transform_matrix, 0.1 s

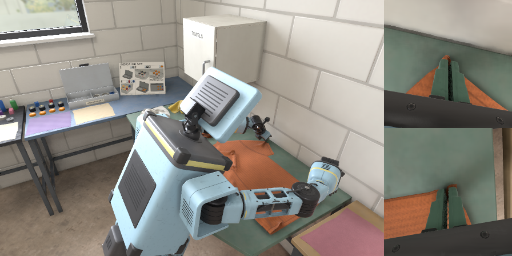R 696 -268 15, 10 -1 -99, 0 -100 1, 5. L 812 226 18, 57 0 -82, -1 -100 -1, 3. Base. Camera -259 -724 950, 40 75 -52, 88 -48 -1
right matrix: 0.995 0.004 0.104 0.696 0.005 -1.000 -0.009 -0.268 0.104 0.010 -0.995 0.015; gripper: 0.005
left matrix: 0.819 -0.008 0.573 0.812 -0.010 -1.000 0.000 0.226 0.573 -0.006 -0.819 0.018; gripper: 0.003
base: 0.000 0.000 0.000

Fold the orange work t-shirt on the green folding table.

right matrix: 0.995 0.004 0.102 0.696 0.005 -1.000 -0.010 -0.269 0.102 0.011 -0.995 0.011; gripper: 0.006
left matrix: 0.822 -0.007 0.570 0.812 -0.011 -1.000 0.003 0.227 0.570 -0.009 -0.822 0.015; gripper: 0.000
